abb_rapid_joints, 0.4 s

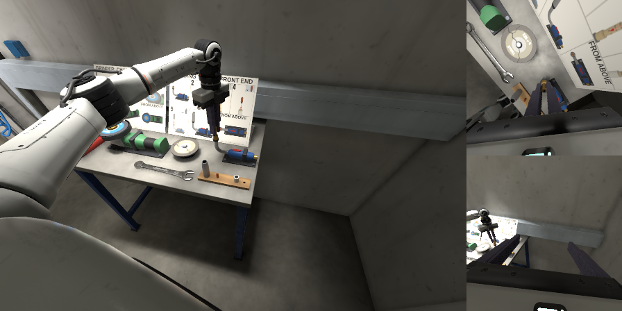R joints 22 86 35 140 -88 66 42, 404 -245 468, 88 37 -29, 37 -93 -9, 128. L joints 89 36 -79 57 -96 98 97, 599 323 143, 0 0 -100, 97 -23 0, 12. Torso joints 386. Base. Head 25 43. Camera 145 35 510, 66 31 -69, 42 -91 0
T_ROB_R: MoveAbsJ [21.7,86.0,34.9,140.4,-87.8,66.3,42.4], vmax, fine, tool0;
T_ROB_R: g_MoveTo 128.0;
T_ROB_L: MoveAbsJ [89.3,35.8,-79.5,56.5,-96.2,98.1,96.9], vmax, fine, tool0;
T_ROB_L: g_MoveTo 12.5;
Set_torso [386.1];
Set_base [0.0,0.0,0.0];
Set_head [24.9,43.4];

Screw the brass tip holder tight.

T_ROB_L: MoveAbsJ [89.8,36.0,-80.4,56.6,-95.4,97.6,41.7], vmax, fine, tool0;
T_ROB_L: g_MoveTo 0.4;
Set_base [-0.1,0.0,0.0];
Set_head [24.8,43.4];
